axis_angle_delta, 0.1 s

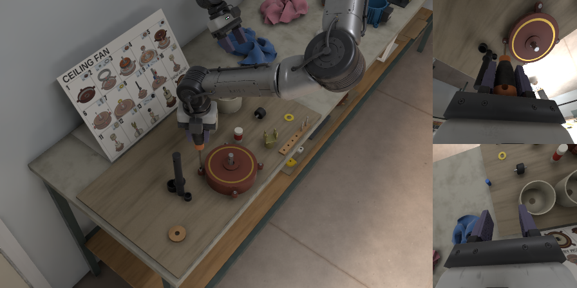R 210 4 179, -33 58 -75, 87 50 0, 50. L 435 360 206, -1 0 -100, -93 36 1, 33. Base. Camera 615 1105 1105, -19 -60 -78, -96 30 0

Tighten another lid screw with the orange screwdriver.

right position: 0.0 0.0 0.0
left position: -0.1 0.0 -0.3; rotation: 0.04 -0.01 -1.00 12.8; gripper: 0.0
